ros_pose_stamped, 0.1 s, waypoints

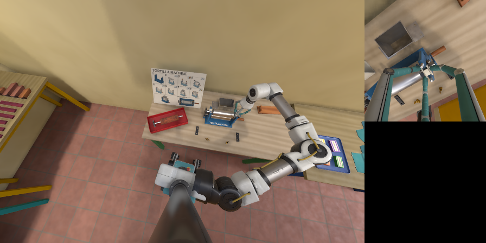R 581 -282 161, 0 0 -100, -82 -58 0, 29, tips 0 -21 199, 19 10 200, -17 10 199. Base. Camera 83 7 1019, 34 11 -93, 28 -96 -1
pose: {position: {x: 0.5807, y: -0.2818, z: 0.1608}, orientation: {x: 0.888, y: -0.461, z: -0.001, w: 0.000}}
gripper: {position: 0.0287}
thumb: {thumb_x: 0.0000, thumb_y: -0.0209, thumb_z: 0.1994}
index: {index_x: 0.0186, index_y: 0.0103, index_z: 0.1996}
middle: {middle_x: -0.0174, middle_y: 0.0100, middle_z: 0.1991}
base: {forward: 0.0000, left: 0.0000, turn_left: 0.000}

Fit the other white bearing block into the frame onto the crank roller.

pose: {position: {x: 0.5805, y: -0.2822, z: 0.1519}, orientation: {x: 0.887, y: -0.461, z: -0.001, w: 0.002}}
gripper: {position: 0.0266}
thumb: {thumb_x: 0.0000, thumb_y: -0.0211, thumb_z: 0.1993}
index: {index_x: 0.0165, index_y: 0.0097, index_z: 0.1993}
middle: {middle_x: -0.0168, middle_y: 0.0099, middle_z: 0.1990}
base: {forward: 0.0000, left: -0.0001, turn_left: 0.000}
